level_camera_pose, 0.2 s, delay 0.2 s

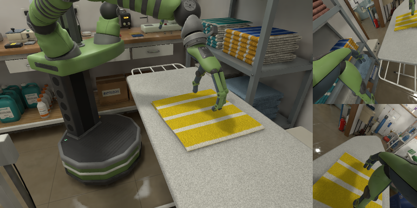R 140 287 523, 0 100 0, 37 0 -93, 100, tips 15 -17 143, 23 99 144, 6 99 144. L 76 183 1129, 0 100 0, -87 0 48, 118, tips 15 27 141, 23 -110 144, 6 -110 144. Camera 1236, -2 51 86, 100 3 0
R535572381500600500537500407100t500500500i500500500m500500500 L519546532500600500413500548118t500500500i500500500m500500500

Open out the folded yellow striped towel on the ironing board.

R535579380500600500537500407100t500500499m500501500
